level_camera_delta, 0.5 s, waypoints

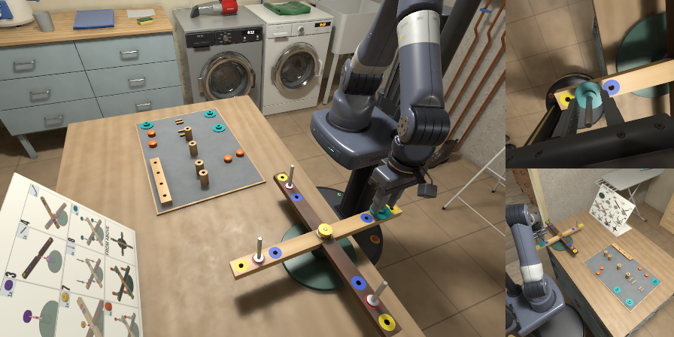R 326 516 444, 0 100 0, -92 0 -39, 36. Base. Camera 636, 1 67 74, 100 -2 0

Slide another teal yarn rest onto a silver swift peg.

R466427537500513500500 B500500500
